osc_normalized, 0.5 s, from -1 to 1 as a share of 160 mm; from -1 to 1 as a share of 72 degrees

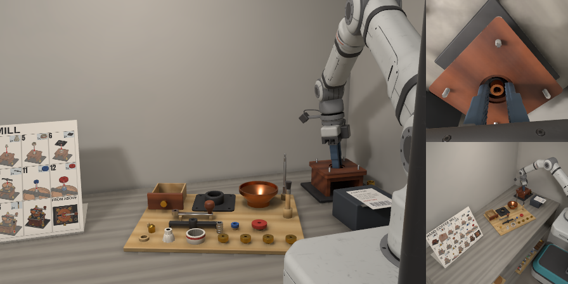R 677 -195 94, -9 -11 -99, 74 -68 0, 21. Base. Camera -391 449 488, 94 -23 -26, -25 -97 -3

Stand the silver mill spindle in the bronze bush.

[-0.019, 0.303, 0.262, 0.009, -0.012, -0.006, 0.61, 0.000, 0.000, 0.000]
